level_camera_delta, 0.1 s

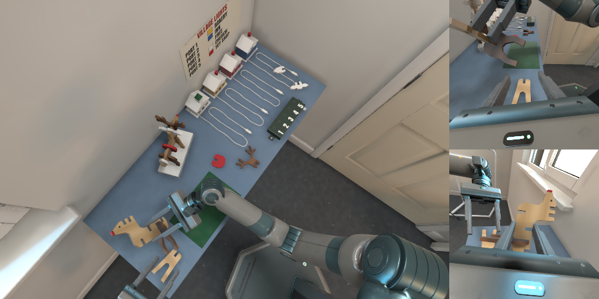R -239 953 10, -79 40 -46, -54 -12 83, 47. L -202 1039 -110, 47 49 73, 86 -9 -49, 77. Base. Camera 1119, 1 95 30, 100 -1 0

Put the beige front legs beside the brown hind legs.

R500500500500500500490 L494514500498514511500 B500500500
